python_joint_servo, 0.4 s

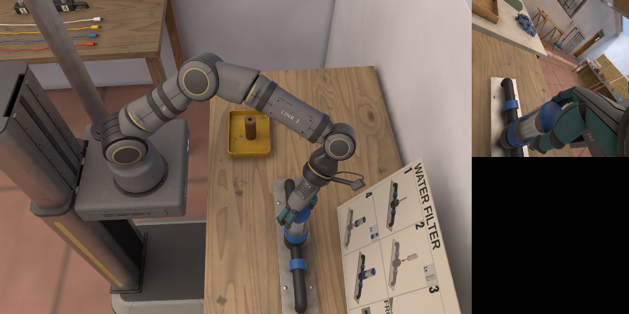R joints -15 48 -44 73 0 89 122, 465 -170 176, 1 0 -100, -82 -58 0, 61, tips 13 2 104, 18 76 105, 3 76 105. Torso joints 562. Base. Camera 364 -583 1053, -4 55 -83, 100 -2 -6
arm.servo_j([-0.264, 0.841, -0.759, 1.282, 0.004, 1.550, 2.122])
arm.gripper.move(0.061)
arm.move_thumb(0.013, 0.002, 0.104)
arm.move_index(0.018, 0.076, 0.105)
arm.move_middle(0.003, 0.076, 0.105)
torso.move(0.562)
base.move(0.000, 0.000, 0.000)

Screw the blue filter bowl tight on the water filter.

arm.servo_j([-0.493, 0.442, -0.774, 1.863, -0.445, 0.809, 1.583])
arm.gripper.move(0.060)
arm.move_thumb(0.013, 0.003, 0.104)
